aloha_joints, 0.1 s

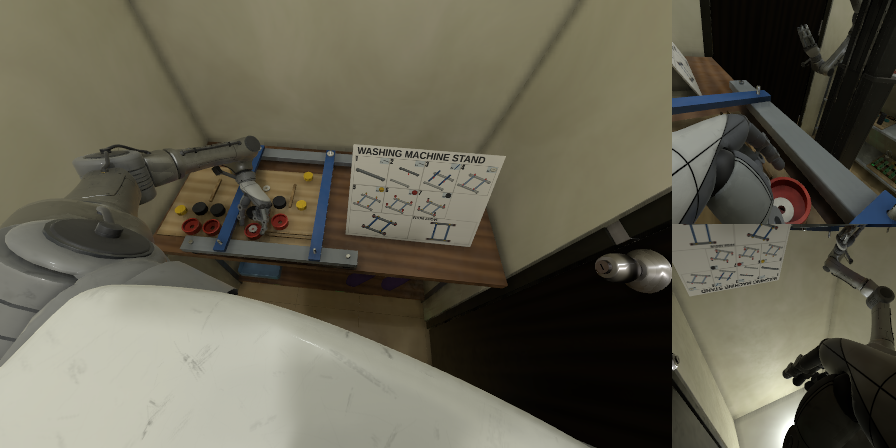R joints -58 13 -19 94 -10 101 -120, 80 -290 192, 44 -35 82, 51 85 9, 104, tips 9 -10 133, 25 112 135, 7 113 135, -11 113 131. L joints 31 61 -52 74 118 -96 -68, 386 440 44, -68 1 -73, 2 100 0, 43, tips 12 -10 134, 16 -92 135, 7 -47 80, -11 -43 71. Torso joints 855. Base. Camera 115 28 719, 49 20 -85, 38 -93 0
[0.543, 1.063, -0.905, 1.285, 2.061, -1.683, -1.194, 0.42, 0.012, -0.010, 0.134, 0.016, -0.092, 0.135, 0.007, -0.047, 0.080, -0.011, -0.043, 0.071, -1.019, 0.220, -0.323, 1.632, -0.178, 1.758, -2.099, 1.00, 0.009, -0.010, 0.133, 0.025, 0.112, 0.135, 0.007, 0.113, 0.135, -0.011, 0.113, 0.131, 0.855, 0.000, 0.000, 0.000]

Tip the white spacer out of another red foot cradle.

[0.540, 1.035, -0.910, 1.246, 2.037, -1.679, -1.218, 0.42, 0.012, -0.010, 0.134, 0.016, -0.092, 0.135, 0.007, -0.047, 0.080, -0.011, -0.043, 0.070, -1.019, 0.220, -0.323, 1.632, -0.178, 1.759, -2.099, 1.00, 0.009, -0.010, 0.133, 0.025, 0.112, 0.135, 0.007, 0.113, 0.135, -0.011, 0.113, 0.131, 0.855, 0.000, 0.000, 0.000]
